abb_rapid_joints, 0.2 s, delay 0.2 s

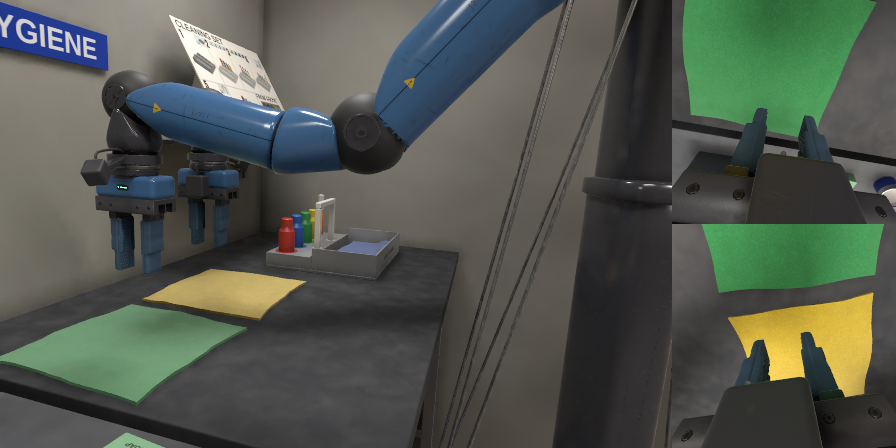R joints -20 32 73 0 -105 -58, 586 -36 143, 0 0 -100, 98 -22 0, 35. L joints -8 34 69 0 -103 -95, 627 141 141, 0 0 -100, -98 22 0, 35. Torso joints 747. Base. Camera 312 745 312, 6 -98 -17, -100 -7 4
T_ROB_R: MoveAbsJ [-19.6,31.6,73.2,-0.1,-105.0,-58.0], vmax, fine, tool0;
T_ROB_R: g_MoveTo 35.1;
T_ROB_L: MoveAbsJ [-7.7,34.1,68.6,0.2,-102.6,-94.9], vmax, fine, tool0;
T_ROB_L: g_MoveTo 35.1;
Set_torso [746.9];
Set_base [0.0,0.0,0.0];

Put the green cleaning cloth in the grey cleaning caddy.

T_ROB_R: MoveAbsJ [-23.5,42.3,55.1,-0.2,-97.4,-51.5], vmax, fine, tool0;
T_ROB_R: g_MoveTo 39.1;
T_ROB_L: MoveAbsJ [-2.3,42.2,54.8,-0.4,-96.9,-102.8], vmax, fine, tool0;
T_ROB_L: g_MoveTo 39.1;
Set_base [0.0,-0.1,0.0];
